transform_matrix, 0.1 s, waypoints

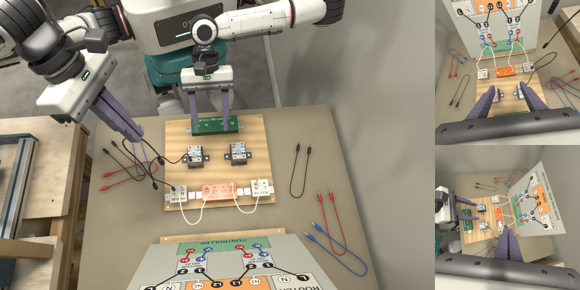R 499 -221 452, 31 26 -92, 80 -60 10, 2. L 428 -45 234, 52 -16 -84, -29 -96 0, 70. Base. Camera 780 -145 930, -38 13 -91, 36 93 -2
right matrix: 0.520 0.796 0.310 0.499 0.761 -0.596 0.256 -0.221 0.388 0.103 -0.916 0.452; gripper: 0.002
left matrix: 0.803 -0.292 0.519 0.428 -0.248 -0.956 -0.156 -0.045 0.542 -0.003 -0.841 0.234; gripper: 0.070
base: 0.000 0.000 0.000

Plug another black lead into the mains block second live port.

right matrix: 0.455 0.843 0.286 0.494 0.768 -0.534 0.354 -0.186 0.451 0.058 -0.890 0.460; gripper: 0.004
left matrix: 0.799 -0.299 0.521 0.427 -0.249 -0.954 -0.166 -0.046 0.547 0.003 -0.837 0.234
